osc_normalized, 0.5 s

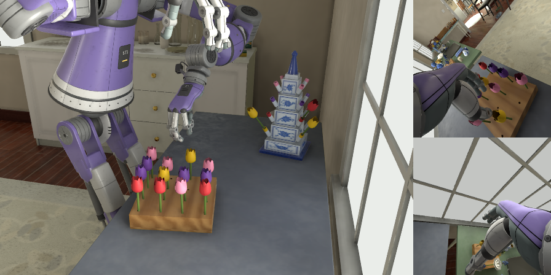R 538 -430 526, 0 0 -100, 97 -26 0, 96, tips 15 -12 123, 21 106 124, 4 106 125, -13 107 122. L 312 -96 196, 11 0 -99, 6 100 1, 37, tips 15 -21 125, 24 -73 126, 6 -73 126, -10 -40 66. Base. Camera 836 -944 622, -43 81 -40, 88 47 1

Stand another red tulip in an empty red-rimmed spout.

[0.000, 0.000, 0.000, 0.000, 0.000, 0.000, -1.00, 0.000, 0.000, 0.000, 0.000, 0.000, 0.000, 0.000, 0.000, 0.000, 0.000, 0.000, 0.000, -0.097, -0.714, -0.035, -0.173, 0.120, 0.060, 0.22, 0.000, 0.000, 0.000, 0.000, 0.000, 0.000, 0.000, 0.000, 0.000, 0.000, 0.000, 0.000, 0.000, 0.000, 0.000]
